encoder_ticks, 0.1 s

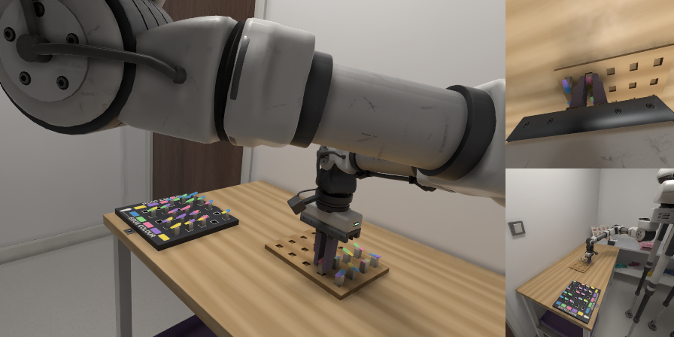R joints 51 85 -106 115 -102 78 -112, 666 51 38, 0 -1 -100, 2 100 -1, 12. Torso joints 687. Base. Camera 163 -272 382, 64 72 -27, 76 -64 9
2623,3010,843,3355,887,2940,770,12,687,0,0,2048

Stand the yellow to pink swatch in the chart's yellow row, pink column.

2621,3024,876,3373,912,2966,781,9,688,0,0,2048
